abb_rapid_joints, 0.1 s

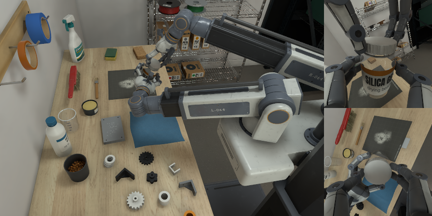R joints -60 100 246 0 -73 127, 436 495 230, 23 40 -89, 42 -87 -28, 52, tips 0 -36 145, 12 33 146, -12 33 146. L joints 69 73 52 88 -87 -43, 444 516 183, 95 -32 -5, -30 -85 -44, 63, tips 0 40 145, 12 -40 147, -12 -40 147. Torso joints 702. Camera -424 639 817, 69 -15 -70, -18 -98 4
T_ROB_R: MoveAbsJ [-59.8,100.1,245.9,0.2,-72.8,127.3], vmax, fine, tool0;
T_ROB_R: g_MoveTo 51.9;
T_ROB_R: Set_thumb [0.0,-36.1,145.4];
T_ROB_R: Set_index [11.5,32.8,146.3];
T_ROB_R: Set_middle [-11.5,33.1,146.3];
T_ROB_L: MoveAbsJ [69.0,73.3,52.0,88.0,-86.7,-42.7], vmax, fine, tool0;
T_ROB_L: g_MoveTo 62.9;
T_ROB_L: Set_thumb [0.0,39.8,144.9];
T_ROB_L: Set_index [11.5,-40.2,146.8];
T_ROB_L: Set_middle [-11.5,-40.3,146.8];
Set_torso [702.3];

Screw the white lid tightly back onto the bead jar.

T_ROB_R: MoveAbsJ [-59.8,100.2,245.5,0.2,-73.0,127.5], vmax, fine, tool0;
T_ROB_R: g_MoveTo 54.7;
T_ROB_R: Set_thumb [0.0,-38.4,145.5];
T_ROB_R: Set_index [11.5,34.9,146.3];
T_ROB_R: Set_middle [-11.5,35.1,146.3];
T_ROB_L: MoveAbsJ [69.0,73.3,51.6,88.2,-86.6,-42.7], vmax, fine, tool0;
T_ROB_L: g_MoveTo 48.1;
T_ROB_L: Set_thumb [0.0,11.0,138.1];
T_ROB_L: Set_index [11.5,-15.2,141.8];
T_ROB_L: Set_middle [-11.5,-15.2,141.8];
